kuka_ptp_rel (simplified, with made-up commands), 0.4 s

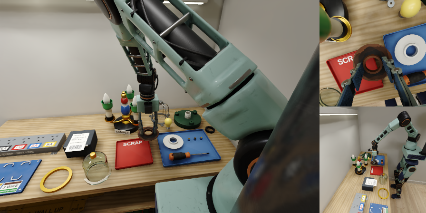R joints -48 53 -40 104 50 42 -20, 496 153 99, 1 0 -100, 2 -100 0, 51. Torso joints 454. Base. Camera -87 187 580, 85 -13 -51, -14 -99 2

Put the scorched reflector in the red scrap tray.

PTP_REL {A1 -7.93, A2 0.48, A3 2.60, A4 2.73, A5 2.18, A6 -3.72, A7 6.46}
GRIP(46.4)
